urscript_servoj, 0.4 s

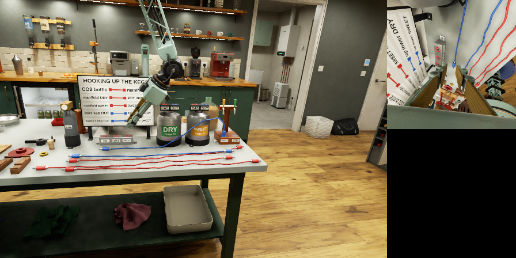R joints -32 54 101 36 55 -4, 513 491 160, -56 21 -80, 4 -96 -28, 31. Torso joints 225. Camera 614 -580 497, 18 93 -33, 98 -18 5
servoj([-0.5573, 0.9434, 1.7612, 0.6210, 0.9621, -0.0704])
rq_move(211)
set_torso([0.225])

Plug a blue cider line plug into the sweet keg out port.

servoj([-0.6948, 1.0074, 1.7538, 0.4894, 0.9341, 0.2600])
